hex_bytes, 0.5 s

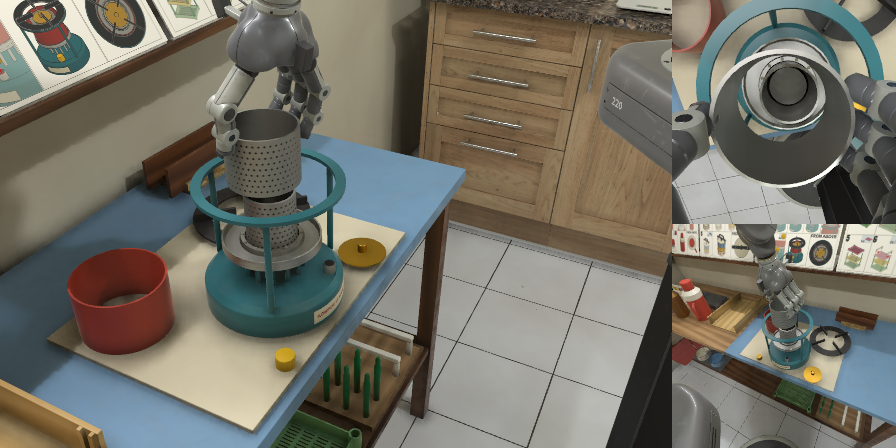R -101 404 845, -16 97 15, 68 0 73, 101, tips 0 -64 175, 30 53 178, 0 60 178, -30 54 178. Base. Camera 716, 0 56 83, 100 0 0

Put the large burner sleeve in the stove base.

7FF87F8948008008006EE800800800800800800800800800800800800800800800
